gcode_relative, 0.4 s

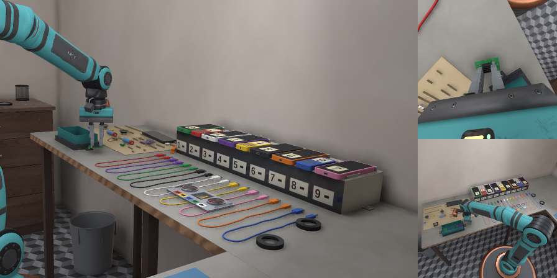R 344 397 35, 0 0 -100, -100 9 0, 18. Camera 289 -1100 360, 29 94 -20, 96 -29 5

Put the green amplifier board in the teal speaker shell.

G91 G1 X-23.2 Y56.2 Z42.4 A0.0 B0.0 C7.0 S12.7
